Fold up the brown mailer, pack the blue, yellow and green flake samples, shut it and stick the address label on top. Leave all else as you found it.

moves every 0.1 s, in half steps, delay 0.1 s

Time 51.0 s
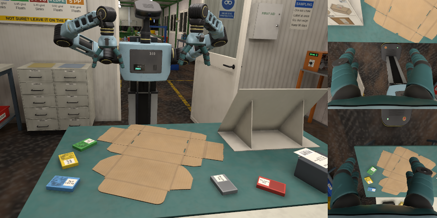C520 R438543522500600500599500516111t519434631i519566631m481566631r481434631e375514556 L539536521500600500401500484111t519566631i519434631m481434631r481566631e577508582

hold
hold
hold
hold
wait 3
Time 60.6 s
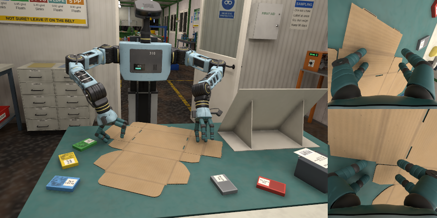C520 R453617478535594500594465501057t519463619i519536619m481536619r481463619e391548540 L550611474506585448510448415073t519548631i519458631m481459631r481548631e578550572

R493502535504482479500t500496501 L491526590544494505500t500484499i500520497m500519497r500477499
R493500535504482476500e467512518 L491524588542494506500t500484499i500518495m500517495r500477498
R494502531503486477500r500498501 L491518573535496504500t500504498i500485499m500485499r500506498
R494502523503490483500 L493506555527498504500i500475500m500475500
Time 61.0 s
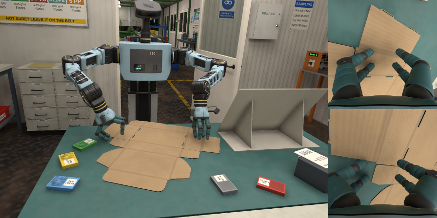C520 R452616482541591504591458509057t519463619i519536619m481536619r481463619e386550542 L549614486505594466513465407046t519536631i519474629m481474629r481532631e580550573

R493500507503494489500 L490484530i500471500m500471500
R490498490 L486468511t500510502i500469500m500469500r500514501
R487496476 L466462511507500501500t500513502i500468498m500468498r500515501e489480486
R486494472 L442464524510500501500i500488501m500487501r500512501e486480486
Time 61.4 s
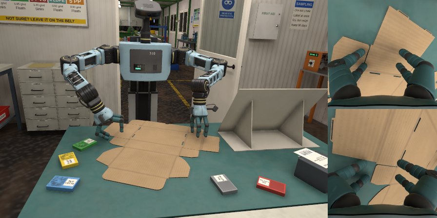C520 R451615484548587507586451513057t519463619i519536619m481536619r481463619e384550543 L548614495504598479515479404076t519544630i519451628m481451628r481542630e581549573

R487494479t500497500 L415480545513500501500i500502502m500502502e480486480
Rr500499500 L396496560514500503500i500509503m500509503
R497496497t500499499r500501499 L388508571516500502500i500507502m500508502
Rt500500499 L384512576516500502500i500504501
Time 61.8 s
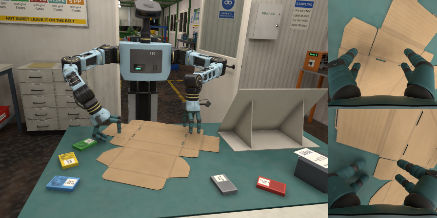C520 R449615480549587508586450513059t519461620i519536619m481536619r481461620e386551542 L537610499503599484515484403097t519554631i519441630m481441630r481554631e579547571

Rt500502499r500502499 L381514578517500503500
L381514578517500503500
L381514578517500503500
L386514576517500503500
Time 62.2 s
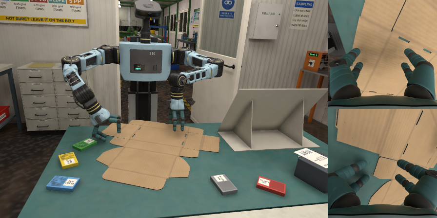C520 R449615480549587508586450513057t519463619i519536619m481536619r481463619e386551542 L519612511502600492516492402093t519555631i519445631m481445631r481554631e573549567

L409518562e454512473
L438524542508500503500
L467530524
L486530511
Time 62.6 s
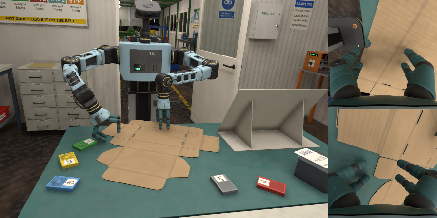C520 R449615480549587508586450513057t519463619i519536619m481536619r481463619e386551542 L504615520501600499516499401093t519555631i519445631m481445631r481554631e567551563

L496524507
hold
hold
Lt500498501m500500501r500498501
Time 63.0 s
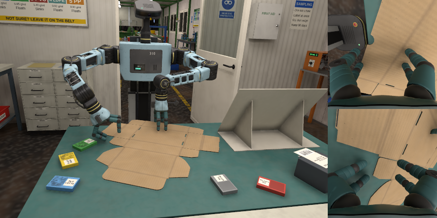C520 R449614480549587508586450513057t519463619i519536619m481536619r481463619e386551542 L502617522501600499516499401095t519556631i519445631m481446631r481556630e566552563

Lt500497501
Lr500497501
Lt500496501
Lm500500501r500497501
R501500499
R500500497 Lt500496501r500497501
hold
Lt499495501r500496501
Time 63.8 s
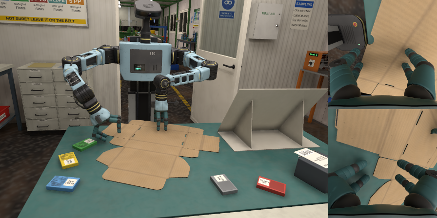C520 R449614480549587508586450513057t519463619i519536619m481536619r481463619e387551542 L502617522500600499516499401094t519556631i519445631m481445631r481555631e566552563

hold
hold
L500494503
L503474500
L516460479496504499500
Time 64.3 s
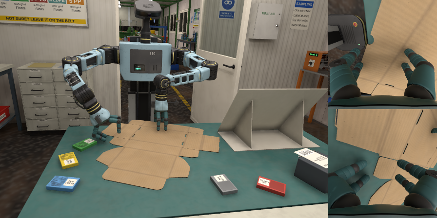C520 R449615480549587508586450513057t519463619i519536619m481536619r481463619e387551542 L502617522500600499516499401093t518554631i519445631m481445631r481554631e566552563

L536454454484506498500t500499500r500499500
L556460425476506498500t501502499r500502499
L571470404467508498500t501503499m500500499
L578478392465508498500e524484513
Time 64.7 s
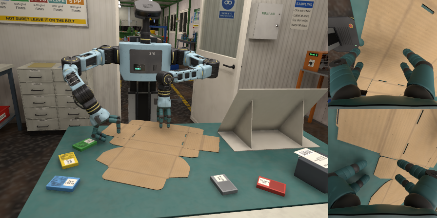C520 R449615480549587508586450513057t519463619i519536619m481536619r481463619e386551542 L507611514501600492514492401091t518552631i519445631m481446632r481553631e568549563

L583480385463508497500r500501500e520488511
L584480383460508497500e520488511
L584478383460510497500
L586480385460510497500
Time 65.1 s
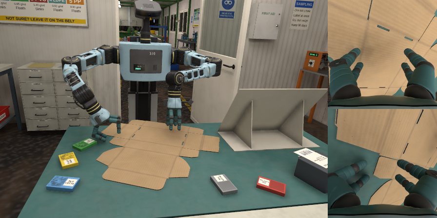C520 R449615480549587508586450513057t519463619i519536619m481536619r481463619e387551542 L519608496501597474509474404093t519554631i519445631m481446631r481554631e571547565

L584480383460510497500
L586480382459508498500
R501498501500502500500 L586480382458508497500
R507498499500514506500 L587480383458508497500
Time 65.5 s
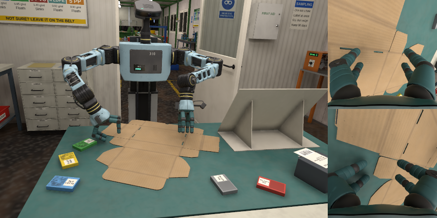C520 R449615480549587508586450513057t519463619i519536619m481536619r481463619e386551542 L530605480500591458505458409093t519554631i519445631m481446631r481555631e572547566

R513498496500528511500 L586482385459508495500
R518498493500542514500 L584482386460508497500
R520498492500548517500e506478494 L578490392463508497500
R518498490500548517500e511474492 L560508410470506498500
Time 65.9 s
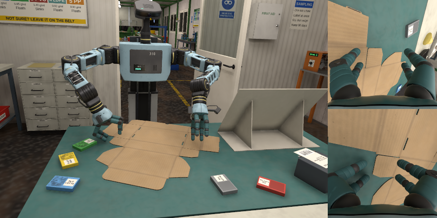C520 R451615478545589501589455500057t519463619i519536619m481536619r481463619e386550542 L544602459499579439499439421093t519554631i519445631m481445631r481555631e570549565

R520500492500546514500 L539530434
R518510496500534511500 L517544463
R516518502500522506500 L504544484493500499500
R508518506 L500532497
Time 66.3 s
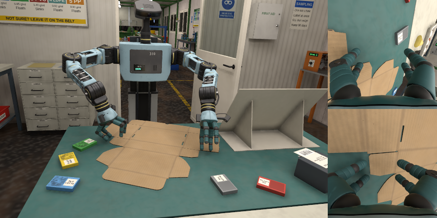C520 R453615477538592493590461481057t519463619i519536619m481536619r481463619e387546541 L550605448497573432498432427093t519554631i519445631m481445631r481555631e563553561

R506512506
hold
L500508503
Rt500499501r500499501
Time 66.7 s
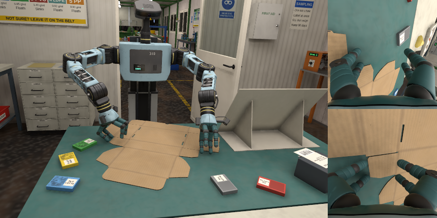C520 R454617477537593491590462477056t519464618i519536619m481536619r481464618e388547541 L550608448498572431497431428091t519554631i519447631m481447631r481555631e561555561

R503504503500500500500 Lm500498500
Rr500498501 Li500497500
Lm500497500
Rt500498501 Li500496499m500496500
L500506503
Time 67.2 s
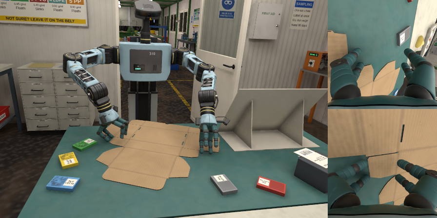C520 R454617477536593491590463477056t519464619i519536619m481536619r481464619e388546541 L550608448498573431497431427090t519554631i519448631m481447631r481555631e560555561

R504506510r500498501 L500506508i500495499
R508506517 L501506516m500495500
R507506518r500498501 L501506521i500495499
Rr500497501 L501506524i500494499e527494513
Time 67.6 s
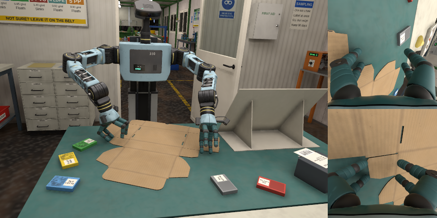C520 R455617478536593491590463477056t519464619i519536619m481536619r481464619e388546541 L550608448498572431497431428090t519554631i519448631m481449632r481555631e562555561

R503506511500498500500 L501508527506498500500m500493499
R501506507500496500500t500497501 L501510527513496499500t500498501i500498500m500495499r500498501
R497506508501490499500 L503514534525492500500t500499500i500497499r500498500
R494504508501486499500 L503518542537488500500i500498499r500499500
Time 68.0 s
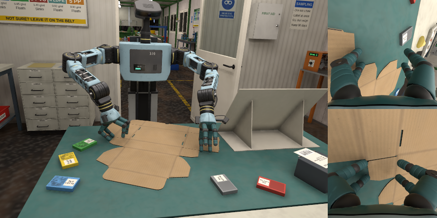C520 R455617479536593491590463478056t519464619i519536619m481536619r481464619e388546541 L550608452498573432498432427089t519554631i519449632m481450632r481554631e566554563

R491504511500484497500r500497501 L502520551545486500500t500495501i500506501m500503500r500492501
R491504511500482497500 L502522557549486502500t500488501i500515501m500512500r500483501
R489504511500482497500t500496501r500496501 L501524561552486502500t500482500i500524499m500521499r500474500
R489504511500482497500 L500520562551488503500i500516498m500515498r500481498
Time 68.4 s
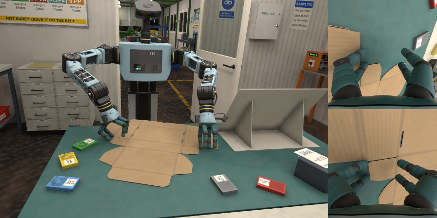C520 R455617481537593494592463485056t519464619i519536619m481536619r481464619e387546541 L551612460502587451504451413068t519545632i519461632m481460633r481543632e563552562

R489504511500482497500 L498516564548490503500t500507499i500486498m500487498r500510498
R489504511499482496500 L495512566542490503500t500511499i500478499m500483499r500516499
R491504511500482494500 L495512569531492503500i500474499m500483500
R491502511500482494500t500496501r500496501 L497510574518492502500t500501500m500488500r500505500
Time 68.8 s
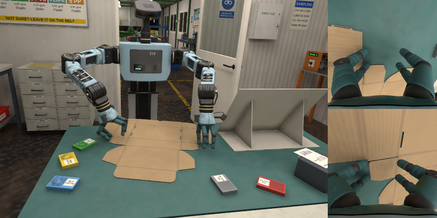C520 R453616482538592497592462493056t519464619i519536619m481536619r481464619e386547542 L551614468503596471509471405066t519544631i519462631m481462631r481541631e559551559

R493502510501482493500 L497510576510492501500t500499500m500491499
R493502510500482492500 L495510578t500498500i500498500m500498499r500498500e576496543
R493502510501482490500t500496500 L494510579503494500500t500495500i500510501m500506500r500492500
R493502510500482489500t500496500r500496500 L491510579t500491500i500517500m500515500r500486500
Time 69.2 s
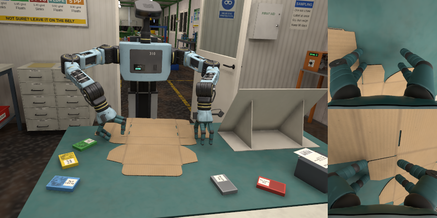C520 R453616483541591501591459501057t519463619i519536619m481536619r481463619e385548542 L550615478503598479513479403078t519546631i519451631m481455631r481546631e568551564

R493500510501482487500 L488510579t500499499i500501499m500500499r500499499
R494500511500482486500 L488508573t500501500i500496500m500495500r500502500
R496500510501486487500 L490508561t500503498i500490498m500488498r500506498
R496500507501490490500 L491504545i500491498m500489498r500503498
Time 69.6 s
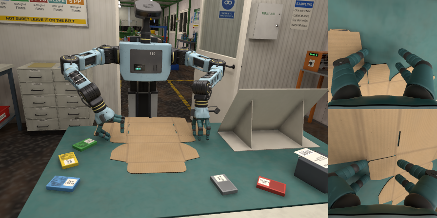C520 R452616484546588505588453511057t519463619i519536619m481536619r481463619e384550543 L549615491504598479515479403062t519542630i519463630m481464630r481541631e577550571

R493498496501494493500 L490486524i500491498m500489498
R490496484r500497501 L484464507t500507502i500486500m500483500r500507501
R486492474 L465456510503500500500t500512502i500484501m500478500r500512502
R486492472t500498500r500498500 L440462522507500501500i500491502m500488502
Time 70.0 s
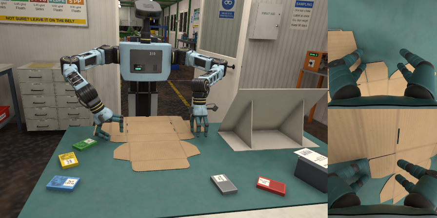C520 R451615484549587507586451513058t519462619i519536619m481536619r481462619e384551543 L548614495504598480515480403074t519544629i519454629m481454629r481544629e580549573

R489492480t500499500r500499500 L416482543510500501500i500497502m500498502
Rt500501499r500501499 L399498560514500503500e478498480
R497496497t500502499r500502499 L389508570514500503500m500504501e472498474
Re509494494 L384512576517500503500e468504473
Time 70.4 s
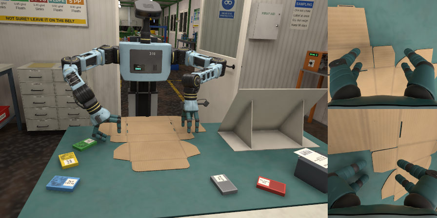C520 R449614480550587508586450513058t519462619i519536619m481536619r481462619e386551542 L535610501503599485515485402093t519554631i519445631m481444631r481554631e579548571

L382514577517500503500e463506471
L382514577517500503500e455514469
L382514577517500503500e452514469
L386514576517500503500
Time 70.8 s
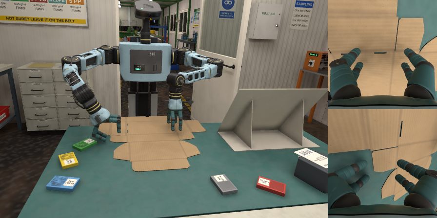C520 R449614480550587508586450513057t519463619i519536619m481536619r481463619e386550542 L517612512502600493515493401093t519554631i519445631m481445631r481555631e574548567

L409518562
L436524543508500503500
L466528525
L484530513
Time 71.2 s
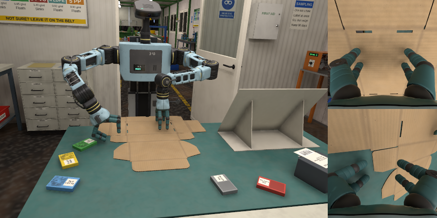C520 R449614480550587508586450513057t519463619i519536619m481536619r481463619e386550542 L503615521501600499516499401093t519554631i519445631m481445631r481555631e567551563

L496524507501500501500
L499516504
L499516504
hold
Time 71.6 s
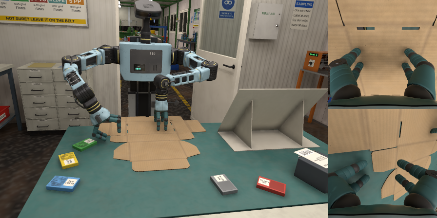C520 R449614480549587507586450513057t519463619i519536619m481536619r481463619e387550542 L502617522500600500516500401093t519555631i519446631m481446631r481556631e565552563

hold
R503500500500498500500 L499512504492500497500r500498501
R503500500 L499510507483500497500
R503500500 L499508507476500496500t499499501i500499500
R501500501 L497506508470500496500r500498501
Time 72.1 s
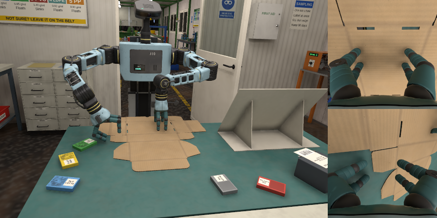C520 R450614480549587508585450514057t519463619i519536619m481536619r481463619e387550542 L502617522501600498516498401093t519555631i519446631m481446631r481555631e566552563

L497506508470500496500
R501500501 L497504508470500496500r500497500
R514500503 L499506507477500497500t500499500m500499501
R530500504 L499508504
